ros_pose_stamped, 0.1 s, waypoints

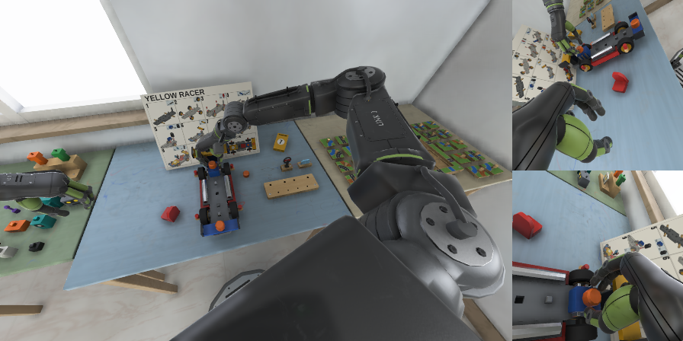R 522 -121 114, 0 0 -100, 69 72 -1, 32, tips 15 24 124, 24 71 126, 6 71 125, -10 40 62, -22 40 56. L 504 252 179, 0 1 -100, -2 100 1, 33, tips 16 -23 124, 24 -70 126, 6 -71 125, -10 -41 66, -21 -39 59. Base. Camera 87 -39 587, 53 -33 -78, -53 -85 0
right_pose: {position: {x: 0.5217, y: -0.1214, z: 0.1135}, orientation: {x: -0.372, y: -0.928, z: 0.003, w: 0.001}}
right_gripper: {position: 0.0324}
right_thumb: {thumb_x: 0.0148, thumb_y: 0.0237, thumb_z: 0.1239}
right_index: {index_x: 0.0238, index_y: 0.0710, index_z: 0.1255}
right_middle: {middle_x: 0.0061, middle_y: 0.0711, middle_z: 0.1254}
right_ring: {ring_x: -0.0099, ring_y: 0.0403, ring_z: 0.0622}
right_little: {little_x: -0.0220, little_y: 0.0399, little_z: 0.0555}
left_pose: {position: {x: 0.5043, y: 0.2516, z: 0.1787}, orientation: {x: -0.010, y: 1.000, z: 0.004, w: 0.001}}
left_gripper: {position: 0.0326}
left_thumb: {thumb_x: 0.0155, thumb_y: -0.0229, thumb_z: 0.1244}
left_index: {index_x: 0.0240, index_y: -0.0703, index_z: 0.1256}
left_middle: {middle_x: 0.0059, middle_y: -0.0707, middle_z: 0.1255}
left_ring: {ring_x: -0.0098, ring_y: -0.0406, ring_z: 0.0658}
left_little: {little_x: -0.0214, little_y: -0.0393, little_z: 0.0594}
base: {forward: 0.0000, left: 0.0000, turn_left: 0.000}

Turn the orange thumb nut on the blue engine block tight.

right_pose: {position: {x: 0.5237, y: -0.1223, z: 0.1134}, orientation: {x: -0.245, y: -0.969, z: 0.004, w: 0.001}}
right_gripper: {position: 0.0327}
right_thumb: {thumb_x: 0.0150, thumb_y: 0.0238, thumb_z: 0.1240}
right_index: {index_x: 0.0238, index_y: 0.0704, index_z: 0.1255}
right_middle: {middle_x: 0.0063, middle_y: 0.0718, middle_z: 0.1250}
right_ring: {ring_x: -0.0099, ring_y: 0.0410, ring_z: 0.0645}
right_little: {little_x: -0.0218, little_y: 0.0401, little_z: 0.0569}
left_pose: {position: {x: 0.5043, y: 0.2514, z: 0.1788}, orientation: {x: -0.009, y: 1.000, z: 0.004, w: -0.002}}
left_gripper: {position: 0.0331}
left_thumb: {thumb_x: 0.0156, thumb_y: -0.0231, thumb_z: 0.1244}
left_little: {little_x: -0.0208, little_y: -0.0394, little_z: 0.0588}
base: {forward: 0.0008, left: 0.0003, turn_left: 0.000}
